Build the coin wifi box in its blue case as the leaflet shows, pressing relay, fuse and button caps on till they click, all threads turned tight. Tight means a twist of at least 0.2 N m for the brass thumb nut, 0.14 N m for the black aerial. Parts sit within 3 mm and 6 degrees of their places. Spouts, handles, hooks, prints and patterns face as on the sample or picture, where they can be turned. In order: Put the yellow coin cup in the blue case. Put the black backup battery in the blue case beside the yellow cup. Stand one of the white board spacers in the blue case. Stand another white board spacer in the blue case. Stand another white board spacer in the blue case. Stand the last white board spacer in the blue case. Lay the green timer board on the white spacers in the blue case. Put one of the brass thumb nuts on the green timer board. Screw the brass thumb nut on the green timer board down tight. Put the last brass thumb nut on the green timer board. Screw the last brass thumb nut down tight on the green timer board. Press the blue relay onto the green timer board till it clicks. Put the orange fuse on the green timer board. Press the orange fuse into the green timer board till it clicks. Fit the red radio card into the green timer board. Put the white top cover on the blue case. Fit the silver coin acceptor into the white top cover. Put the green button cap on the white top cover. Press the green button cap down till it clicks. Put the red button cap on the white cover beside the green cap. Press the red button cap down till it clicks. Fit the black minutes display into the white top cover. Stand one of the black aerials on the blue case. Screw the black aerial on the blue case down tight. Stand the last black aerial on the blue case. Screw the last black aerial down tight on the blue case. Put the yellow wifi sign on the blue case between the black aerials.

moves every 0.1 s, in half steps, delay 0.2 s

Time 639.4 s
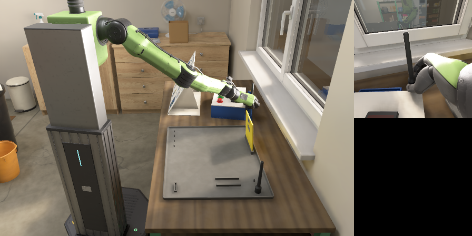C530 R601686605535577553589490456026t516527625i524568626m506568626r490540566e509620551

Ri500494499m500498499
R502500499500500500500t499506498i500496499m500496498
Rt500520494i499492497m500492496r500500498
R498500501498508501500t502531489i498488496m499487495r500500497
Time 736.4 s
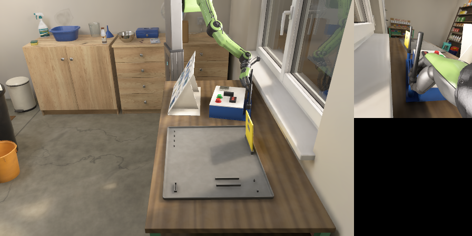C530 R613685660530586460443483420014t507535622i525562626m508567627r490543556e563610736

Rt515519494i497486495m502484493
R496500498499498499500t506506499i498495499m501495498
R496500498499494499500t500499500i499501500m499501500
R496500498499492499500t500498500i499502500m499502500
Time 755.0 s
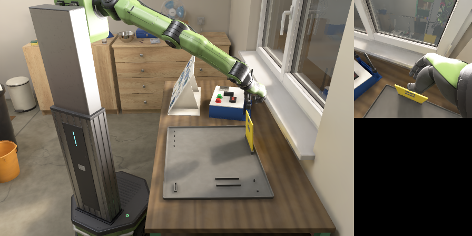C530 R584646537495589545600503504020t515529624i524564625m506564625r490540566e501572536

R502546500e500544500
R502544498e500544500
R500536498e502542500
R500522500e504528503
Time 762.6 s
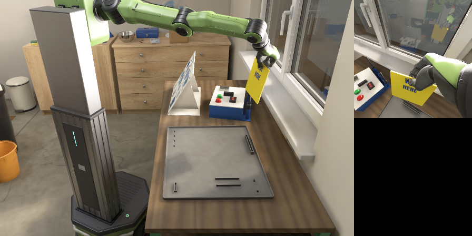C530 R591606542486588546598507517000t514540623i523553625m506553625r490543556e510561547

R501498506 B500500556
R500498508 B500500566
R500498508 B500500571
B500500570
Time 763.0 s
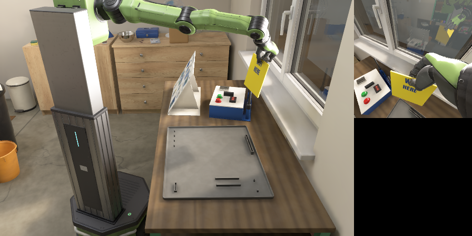C530 R595606562481588544596507527000t514540623i523553625m506553625r490543556e514561559

B500500566
B500500557
R497500496 B500500546
B500500529
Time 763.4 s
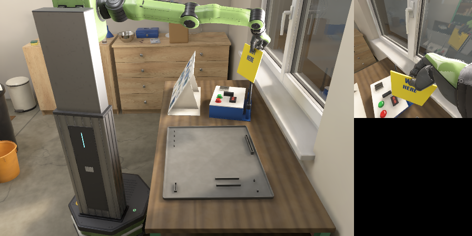C530 R595606606473588539589507546000t514540623i523553625m506553625r490543556e517561586

R498498495 B500500513
R501498491 B505500502
Rt506542473 B515500498
B526500498
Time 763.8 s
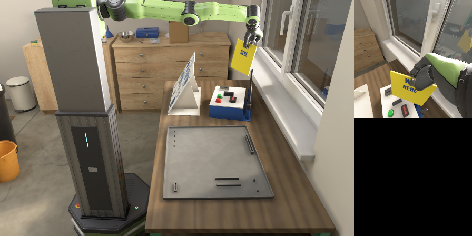C530 R593606626469588536584507554000t514540623i523553625m506553625r490543556e517561598

B536500499
B546500500
B554500500
B560500499
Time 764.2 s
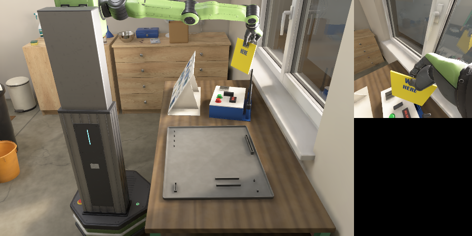C530 R594606633469588537584507554000t514540623i523553625m506553625r490543556e517561607

B564500499
B568500500
B571500500
B570500500
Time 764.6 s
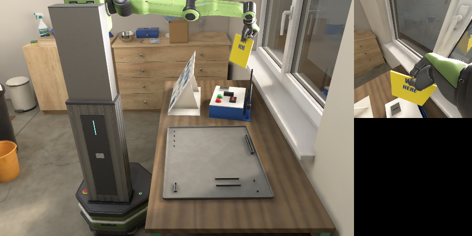C530 R595606657469588537584507554000t514540623i523553625m506553625r490543556e519561631

B568500500
B564500500
B559500500
B552500500
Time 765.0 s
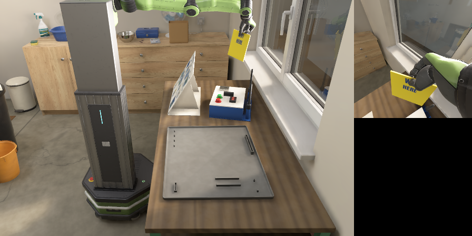C530 R597606688469588536584507554000t514540623i523553625m506553625r490543556e521561661

B544500500
B534500500
B523500500
B512500500
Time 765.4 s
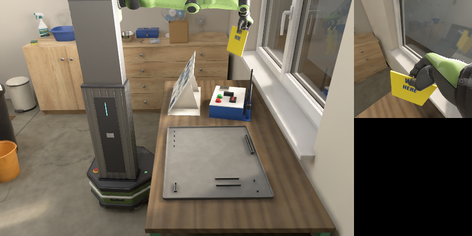C530 R599606710469588536584507554000t514540623i523553625m506553625r490543556e523561683

B504500496
B500500485
B499500469
R499498497 B500500454
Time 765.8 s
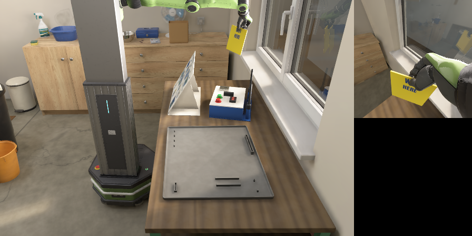C530 R600606716469588536584507554000t514540623i523553625m506553625r490543556e523561689

R500500496 B500500441
R498500495 B500500432
R498498495 B500500428
B501500428
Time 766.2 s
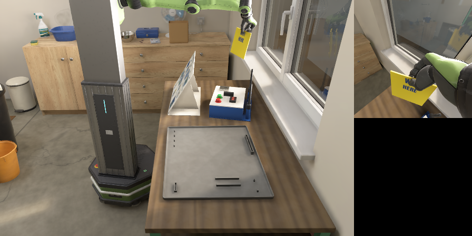C530 R602606690474588540590507543000t514540623i523553625m506553625r490543556e524561673

R498498499500502500500 B500500431
B500500437
R500498502 B500500448
R500498502 B500500462
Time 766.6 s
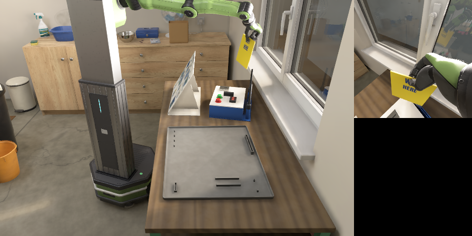C530 R600606646483588545597507523000t514540623i523553625m506553625r490543556e519561647

R501498506 B500500479
hold
R501498508498498500500
hold
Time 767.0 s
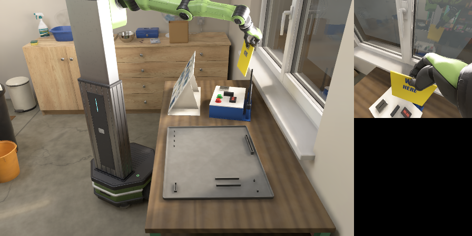C530 R595606622489588547599507511000t514540623i523553625m506553625r490543556e515561632

hold
hold
hold
R500508502e500508500
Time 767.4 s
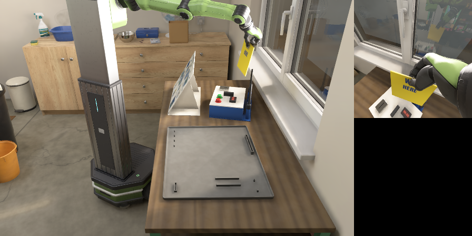C530 R595606623488588546599507512000t514540623i523553625m506553625r490543556e515561632

R500522502e500524500
R500532500e500536500
R500532498e500534500
R500520500t505542474e500520500
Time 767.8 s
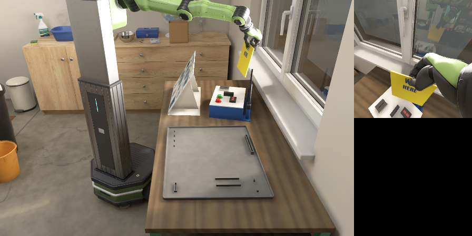C530 R595608623488588546599507512000t514540623i523553625m506553625r490543556e515563632

hold
hold
hold
hold
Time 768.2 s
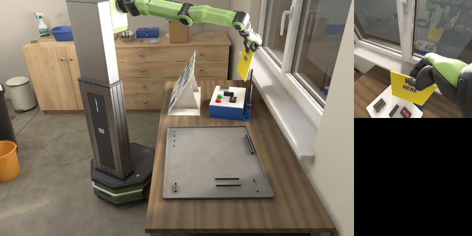C530 R595613623488588546599507512000t514540623i523553625m506553625r490543556e515568632

R502500500
R511508509500504498500
R523518518498508498500
R530534521496512496500
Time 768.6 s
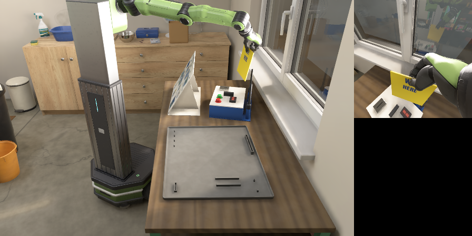C530 R595613623489588546599507511000t514540623i523553625m506553625r490543556e515567632

R532550519497514494500
R533566517497518492500
R529574515497520492500
R521578512495522492500
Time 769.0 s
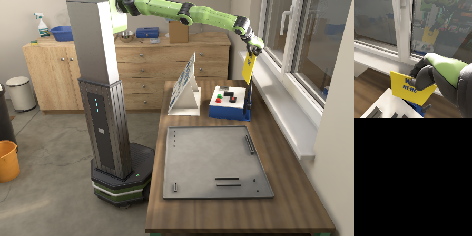C530 R602621627495589545600504503000t514540623i523553625m506553625r490543556e515567633

R513578511495522492500
R505572510495520492500
R501564508495518492500
R498552504495514492500
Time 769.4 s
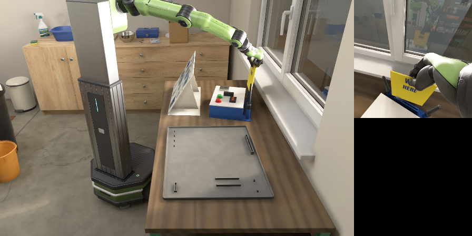C530 R606638630507591542599498487000t514540623i523553625m506553625r490543556e513570630

R496540504495512494500
R496532504497510494500
R496524504496508496500
R496512502
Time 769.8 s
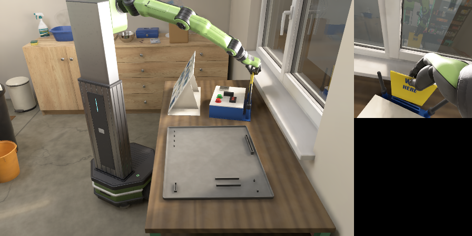C530 R606648631516591537597492478000t514540623i523553625m506553625r490543556e512572628

hold
hold
hold
hold
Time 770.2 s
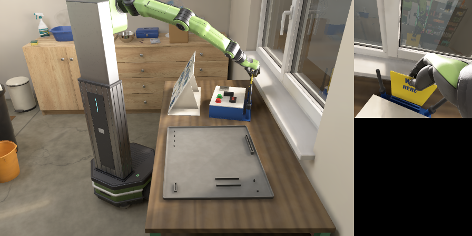C530 R606651631518592536596491475000t514540623i523553625m506553625r490543556e511573627

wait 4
R502498504496502500500
R501498506492502501500
R501498510490502503500
R499500508490502503500
R499500506
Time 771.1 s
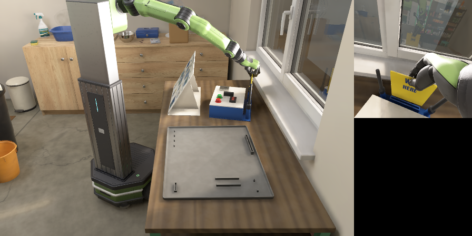C530 R606651631518593533596490475000t514540623i523553625m506553625r490543556e512572628

hold
hold
hold
hold
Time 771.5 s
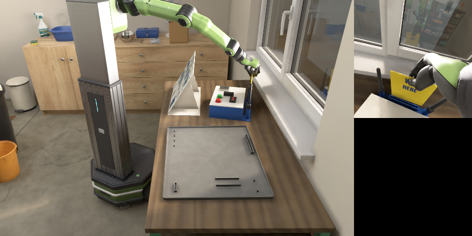C530 R606651632517594529596490474000t514540623i523553625m506553625r490543556e513569630

hold
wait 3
R500500500
R500510502e502510502
R500524502e502524502
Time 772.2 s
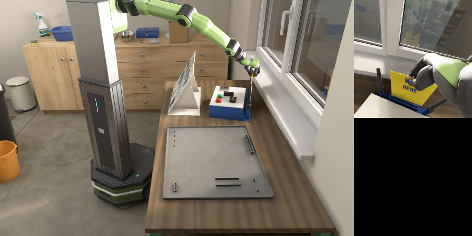C530 R606651632517594529596490474000t514540623i523553625m506553625r490543556e513569630

R500534500e502534502
R500530498e502530502
R500516500e500516500
hold
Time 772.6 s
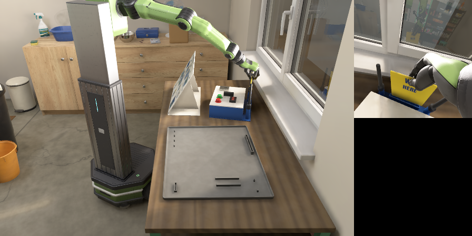C530 R606657633517594529596491474000t514540623i523553625m506553625r490543556e513573630

hold
hold
hold
hold
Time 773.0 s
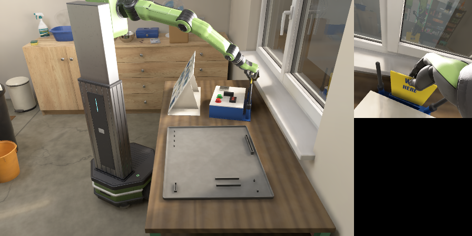C530 R606658633517594529596490474000t514540623i523553625m506553625r490543556e513576630

R498502500
hold
hold
R500500500
R498502500
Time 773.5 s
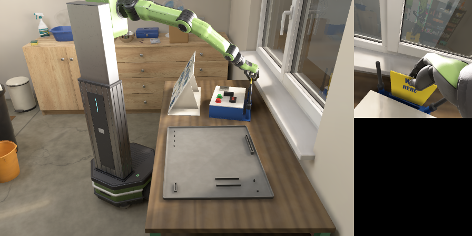C530 R606658633517594529596490474000t514540623i523553625m506553625r490543556e513576630

hold
hold
R500500500
R500500500498502498500
hold
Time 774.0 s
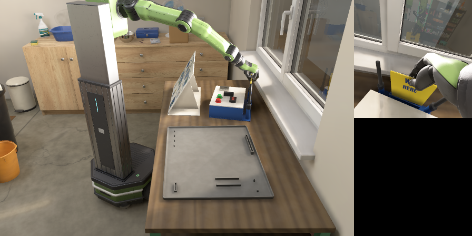C530 R606658632517594529596490474000t514540623i523553625m506553625r490543556e513576630

R498500502500500500500
hold
hold
hold
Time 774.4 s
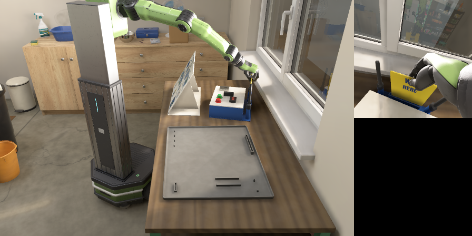C530 R606659633518594528596490474000t514540623i523553625m506553625r490543556e513576629

Rt505541475i495478488m498476484
hold
hold
Ri494479489
hold
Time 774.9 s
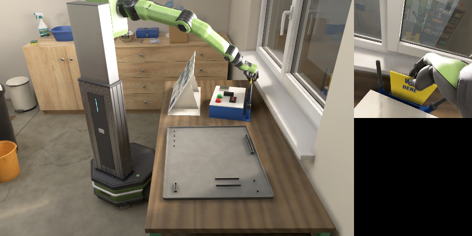C530 R605659633518594528596490474000t514539623i524553625m506553625r490543556e513576629

hold
Ri494481490
R501500506
R502500518498500500500
R502498522
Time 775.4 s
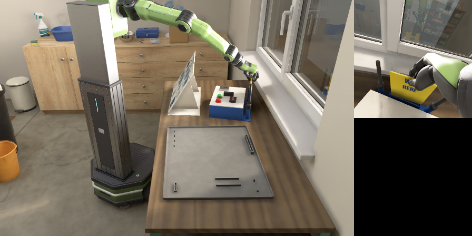C530 R605659633518594528596490474000t514539623i525552625m506553625r490543556e513576629

R501498514
R500500504498500498500
hold
R498502500500500498500
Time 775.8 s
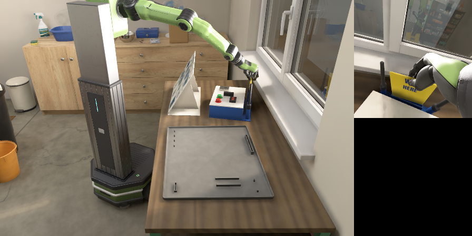C530 R606659636518594527596489474000t514539623i524552625m506553625r490543556e514574631

R498504500i494480489
R496504500
R496504498502500498500
R496506496502500496500
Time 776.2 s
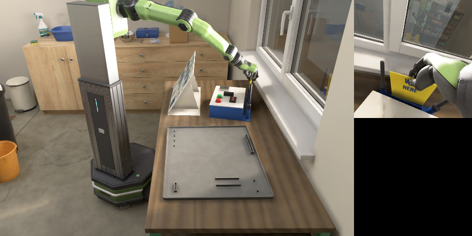C530 R606659636519594527596488474000t514539623i524552625m506553625r490543556e514575630

R496506496502500498500t506541475i494479489
R499506494504500496500
R505506490507500489500
R505510486509500489500
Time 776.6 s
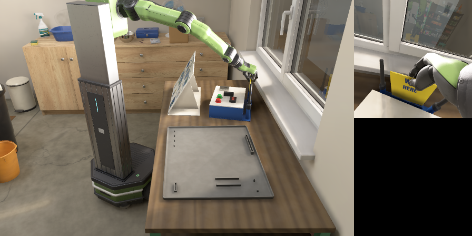C530 R605661635520594528596487474000t514539623i524553625m506553625r490543556e512577629

R499512484509500493500
R497510488506500497500
hold
hold
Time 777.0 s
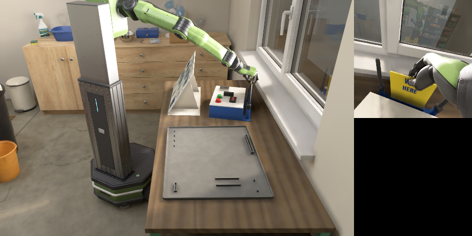C530 R606662632526591533595483473000t515539623i525553625m506552625r490543556e509585626

hold
hold
hold
hold
R500504500
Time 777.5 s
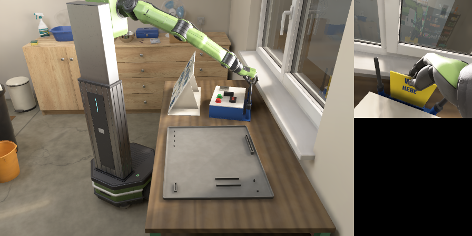C530 R606663632526590534595483472000t515539623i525553625m506552625r490543556e508586625

R500516500e500520500
R500528500e500532500
R502532500e500536500
R502524500e500526500
hold
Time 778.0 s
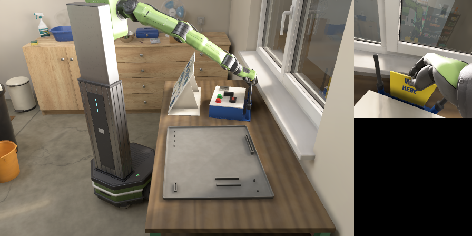C530 R605666632526590534595483472000t515539623i525553625m506552625r490543556e508590625

hold
hold
hold
Rt503534482i494482491m498481488
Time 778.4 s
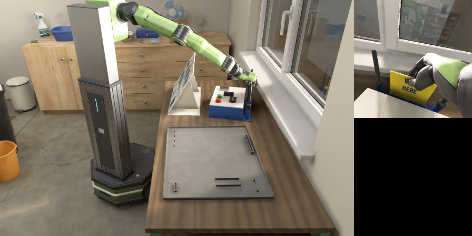C530 R606669632527590534595483472000t515539623i525553625m506552625r490543556e508593625

Rt501514495i498493497m499492496
Rt500499500i500501500m500501500
Rt500498500i500502500m500502500
Rt500497500i500503500m500503500
Rt500497500i500504500m500504500
Rt500492500i500509500m500509500r500498504
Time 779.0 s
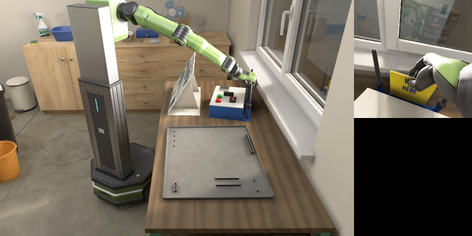C530 R606669632526590534595483472003t515537624i525555625m506555625r490543556e508593625

Rt500494500i499508500r500497506
Rr500497507
Rt500499501m500502500r500499506
Rr500500504
